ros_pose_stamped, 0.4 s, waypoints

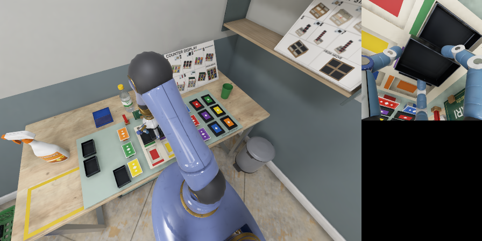R 462 41 74, -2 -3 -100, 100 -1 -2, 72, tips 0 -44 146, 38 22 147, -38 22 147. Base. Camera 5 116 780, 52 -28 -81, -47 -88 0
pose: {position: {x: 0.4617, y: 0.0407, z: 0.0739}, orientation: {x: 0.709, y: 0.705, z: -0.017, w: 0.001}}
gripper: {position: 0.0716}
thumb: {thumb_x: 0.0000, thumb_y: -0.0435, thumb_z: 0.1462}
index: {index_x: 0.0384, index_y: 0.0218, index_z: 0.1467}
middle: {middle_x: -0.0381, middle_y: 0.0215, middle_z: 0.1467}
base: {forward: 0.0000, left: 0.0000, turn_left: 0.000}

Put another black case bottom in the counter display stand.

pose: {position: {x: 0.4682, y: -0.0540, z: 0.0733}, orientation: {x: 0.709, y: 0.704, z: -0.026, w: 0.004}}
gripper: {position: 0.0570}
thumb: {thumb_x: 0.0000, thumb_y: -0.0408, thumb_z: 0.1458}
index: {index_x: 0.0336, index_y: 0.0199, index_z: 0.1460}
middle: {middle_x: -0.0329, middle_y: 0.0186, middle_z: 0.1467}
